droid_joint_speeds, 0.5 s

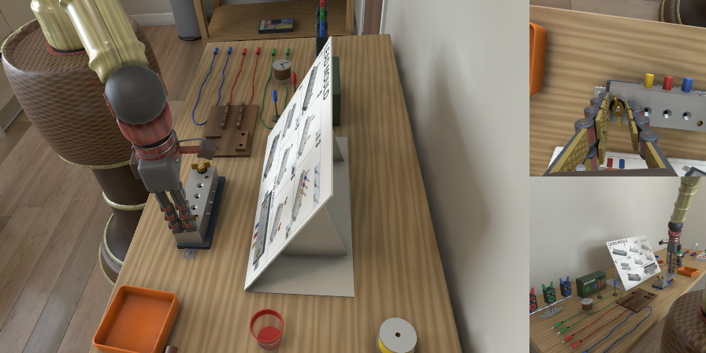R joints 47 32 31 74 1 43 117, 475 -476 76, 0 1 -100, -27 96 1, 22. Torso joints 294. Camera 788 -915 672, -22 67 -71, 97 21 -10

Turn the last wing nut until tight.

[0.00, -0.02, 0.00, 0.01, -0.01, 0.01, 0.01, 0.80, 0.000]
